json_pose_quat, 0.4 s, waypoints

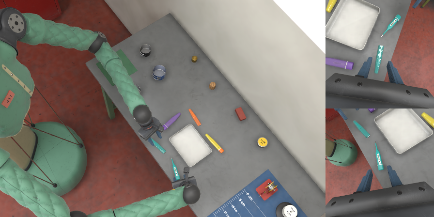R 900 -153 73, -21 46 -86, 91 43 0, 42. L 751 23 73, 38 -28 -88, -59 -81 0, 43. Camera 794 -535 1949, -2 36 -93, 99 15 4
{"right": {"position": [0.900, -0.153, 0.073], "rotation": [0.220, -0.517, -0.815, -0.141], "gripper": 0.042}, "left": {"position": [0.751, 0.023, 0.073], "rotation": [0.076, 0.923, -0.300, 0.229], "gripper": 0.043}}

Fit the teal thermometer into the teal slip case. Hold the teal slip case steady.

{"right": {"position": [0.899, -0.149, 0.060], "rotation": [0.221, -0.514, -0.817, -0.140]}, "left": {"position": [0.755, 0.020, 0.062], "rotation": [0.070, 0.924, -0.297, 0.229]}}
